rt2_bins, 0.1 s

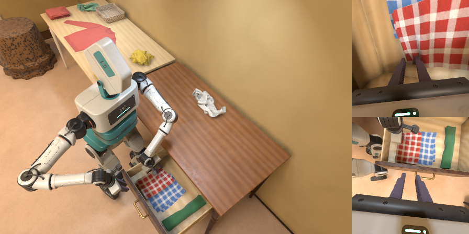R 371 -261 873, 10 35 -93, 95 -30 -1, 30. L 369 31 635, 10 37 -92, -24 -89 -38, 30. Base. Camera 876 -538 2118, -36 53 -77, 80 60 3

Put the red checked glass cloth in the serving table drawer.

0 128 128 128 128 128 128 195 128 127 131 128 128 128 195 128 128 128
